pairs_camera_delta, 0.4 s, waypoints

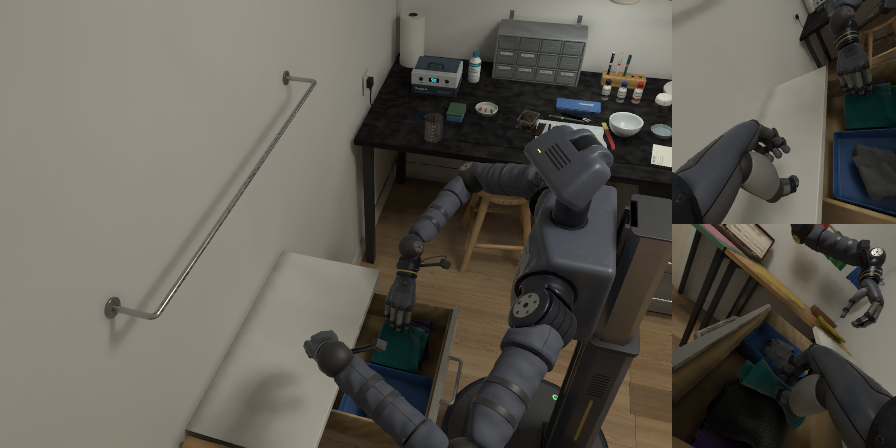R 192 285 1679, -3 91 42, -27 40 -88, 4, tips 16 42 122, 21 61 125, 4 61 125, -13 57 121, -27 58 109. L -11 327 1421, 3 68 73, 29 70 -66, 35, tips 15 -22 125, 21 -71 126, 4 -72 125, -13 -72 122, -28 -74 110. Base. Camera 1458, -6 -73 -68

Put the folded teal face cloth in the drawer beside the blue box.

R: position x=+8 y=-9 z=+25 rotation rx=+11.8 ry=+1.6 rz=-3.3 grip=-4 thumb thumb_x=+1 thumb_y=+14 thumb_z=-6 index index_x=-1 index_y=-10 index_z=-4 middle middle_x=+1 middle_y=-5 middle_z=-2 ring ring_x=+0 ring_y=+0 ring_z=+0 little little_x=+0 little_y=+0 little_z=+0 | L: position x=+0 y=+0 z=+0 thumb thumb_x=+0 thumb_y=+0 thumb_z=+0 index index_x=+0 index_y=+0 index_z=+0 middle middle_x=+0 middle_y=+0 middle_z=+0 ring ring_x=+0 ring_y=+0 ring_z=+0 little little_x=+0 little_y=+0 little_z=+0 | base forward=+0 left=+0 turn_left=+0.0
